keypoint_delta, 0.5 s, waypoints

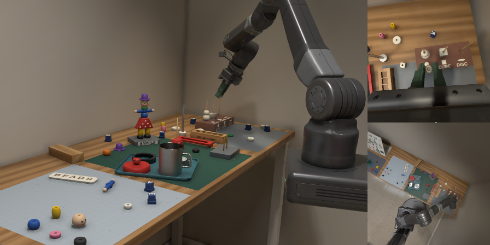R 164 302 1837, -41 87 27, 55 0 83, 16. Base. Camera 458, 1 23 97, 100 -4 0

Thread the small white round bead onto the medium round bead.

R470506509501499499494499493 B500500500
